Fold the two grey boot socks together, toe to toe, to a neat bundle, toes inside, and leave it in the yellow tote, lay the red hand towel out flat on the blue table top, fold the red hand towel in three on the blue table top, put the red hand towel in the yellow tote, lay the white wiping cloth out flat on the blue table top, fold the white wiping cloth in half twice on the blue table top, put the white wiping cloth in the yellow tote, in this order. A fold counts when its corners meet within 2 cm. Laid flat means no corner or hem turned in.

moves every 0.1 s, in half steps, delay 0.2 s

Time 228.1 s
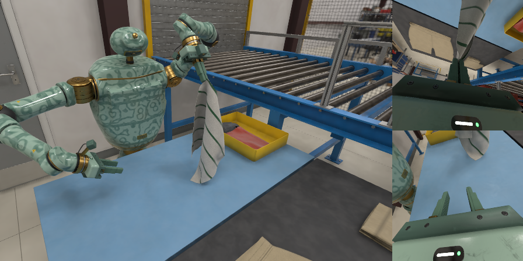C528 R432633421567550554563500422041e333585424 L512555454537580453573506568002e519524545

L425532501487506480500
L404554499489504485500
L395556499493502493500
L397546500496500498500
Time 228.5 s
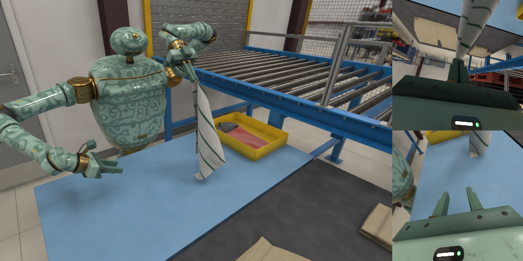C528 R432633421567550554563500422041e333585424 L499558454547567442578500563002e515521547

L411536501
L428526501500502500500
L449516501
L467508500
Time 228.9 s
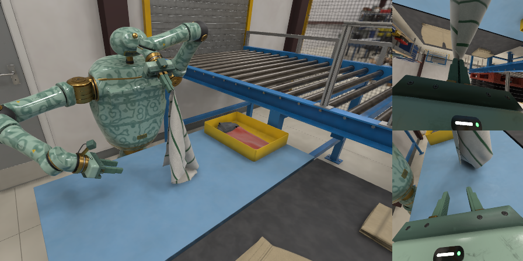C528 R432633421567550554563500422041e333585424 L478568454548564440578500563002e505518536

L484504501
hold
hold
hold
